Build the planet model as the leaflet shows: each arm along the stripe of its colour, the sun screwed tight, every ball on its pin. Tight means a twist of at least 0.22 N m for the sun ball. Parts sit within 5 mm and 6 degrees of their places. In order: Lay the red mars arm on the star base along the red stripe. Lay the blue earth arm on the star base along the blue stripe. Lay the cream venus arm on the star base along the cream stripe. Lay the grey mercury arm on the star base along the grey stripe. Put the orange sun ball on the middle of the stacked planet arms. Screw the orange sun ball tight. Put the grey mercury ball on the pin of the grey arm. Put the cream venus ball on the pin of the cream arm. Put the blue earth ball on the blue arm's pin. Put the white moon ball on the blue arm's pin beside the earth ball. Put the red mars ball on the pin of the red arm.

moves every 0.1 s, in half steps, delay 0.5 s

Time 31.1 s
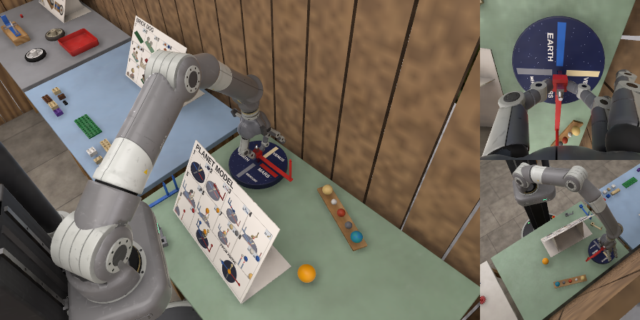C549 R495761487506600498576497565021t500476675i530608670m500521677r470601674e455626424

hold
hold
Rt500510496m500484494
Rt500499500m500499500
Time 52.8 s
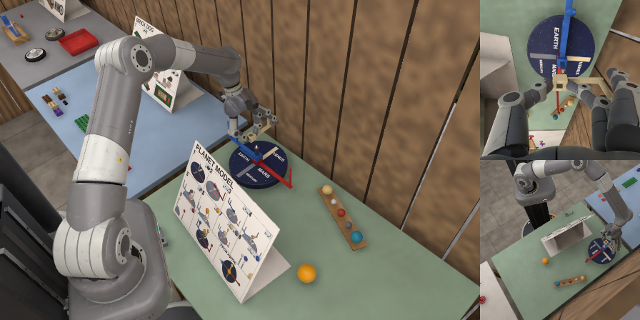C549 R492737488521597486573494568023t500475675i530594677m500522677r470595677e431618427

R500500500
hold
hold
hold
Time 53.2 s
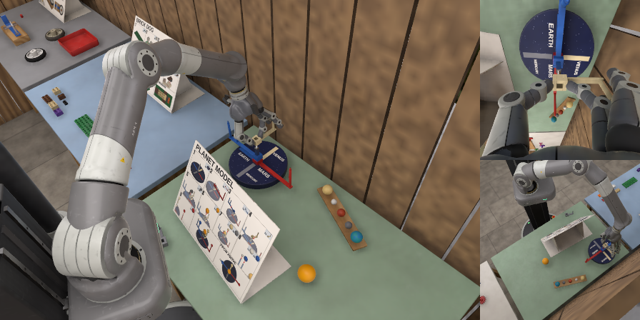C549 R494740488521597487573493568023t500475675i530594677m500522677r470594677e431620429

hold
R500506498500502500500
R500514498
R500520500
R500520500
R500520500502500500500
R500520500
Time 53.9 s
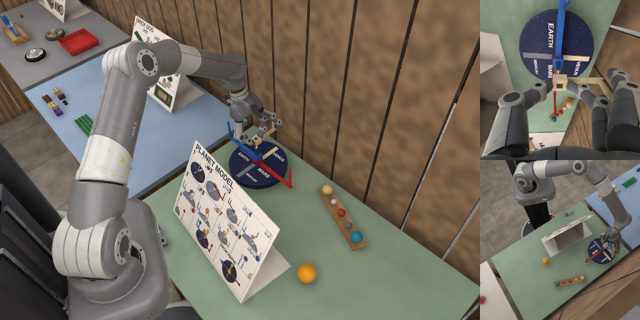C549 R494741488521597487573493568023t500475675i530594677m500522677r470594677e431621429

R500524498
R500528500
R500534500
R500538500
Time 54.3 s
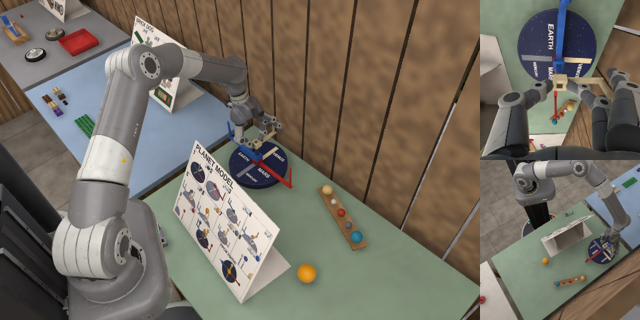C549 R494745488521597487573493568023t500475675i530594677m500522677r470594677e432623430

R500532498
R500520500
R500508500
hold
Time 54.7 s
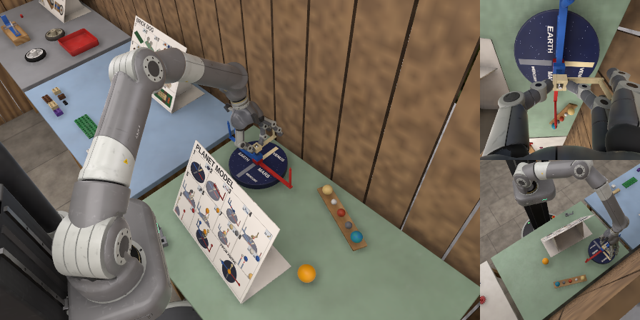C549 R494752488521597487573493568023t500475675i530594677m500522677r470594677e433627431

Rr500501500
hold
Rt500505498m500492497
Rt500502499m500497499r500499500
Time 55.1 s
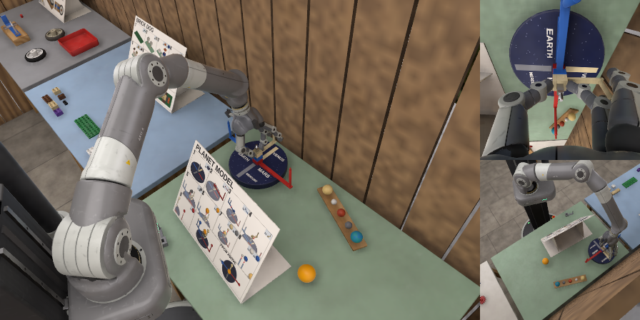C549 R494757488521597487573493568023t500475675i530594677m500522677r470594677e433631432

Rt500499500m500501500
R500498498t500498500m500502500
Rt500497500m500503500
R500498500t500495500m500504500
Rt500494500i500515492m500506500r500514493
Ri500519490r500520489
Ri500519489r500520488
R500498500t500497500i500514490m500502500r500516489
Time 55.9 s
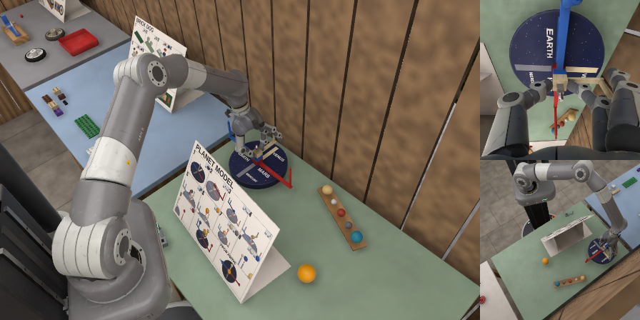C549 R494756488521597487573493568027t500474675i530594677m500524677r470594677e433630432

R500486500r500512491
R500470500i500505496r500509493
R498454500i500505495r500506495
R490444506500496502500i500505496
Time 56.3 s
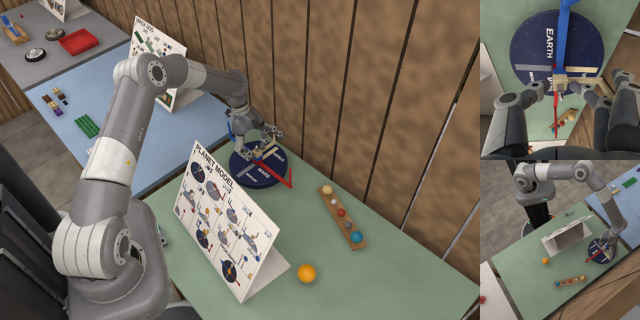C549 R494756488521597487573493568038t500468675i530609669m500529678r470608669e433630432

R463440521502480504500i500505496
R436440538504464504500
R420440547504456506500i500505496
R416440547502454506500i500504496
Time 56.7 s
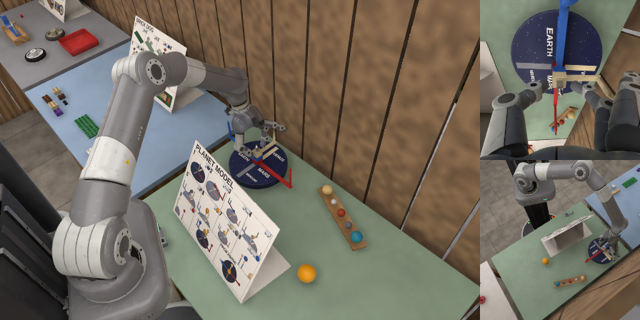C549 R494752488521597487573493568041t500466675i530617664m500531678r470622659e432626431

R411440537502450508500
R405442520504444510500
R402444498504440510500
R403446476500440512500e488430449
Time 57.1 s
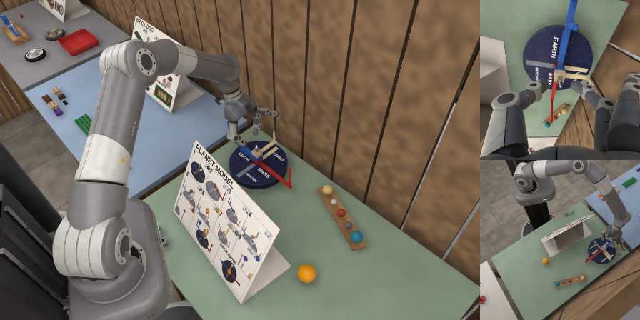C549 R484739494520598494559493580041t500466675i530621660m500531678r470624657e428615426

R403450460498440512500
R408456448498440512500
R414462435496442512500
R419468425496444512500
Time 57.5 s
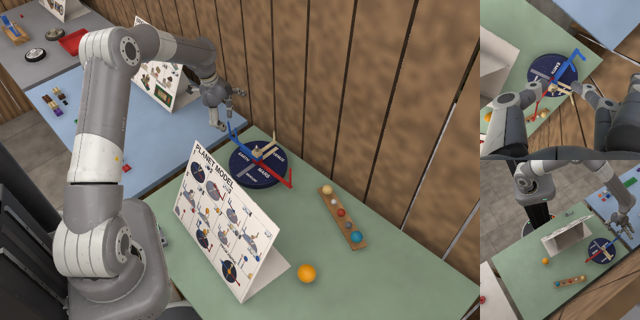C549 R463726501515599504522493597041t500466675i530624657m500531678r470624657e424601419

R423482417494442512500
R429498411492438510500
R440516406490438510500
R448530402488438510500
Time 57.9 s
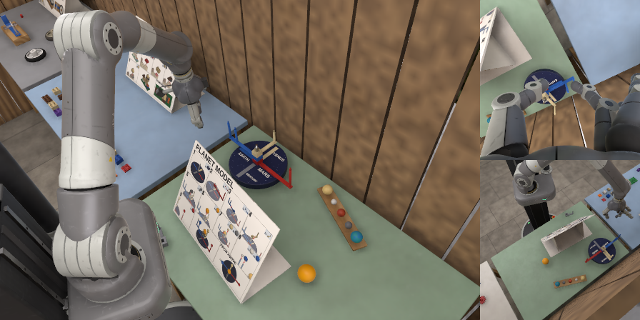C549 R442715491504600508476493597042t500466675i530625657m500531678r470624657e423587406

R460544400488440508500
R470554403490444506500e508502498
R478564405490448506500e506510510
R482570407488450504500
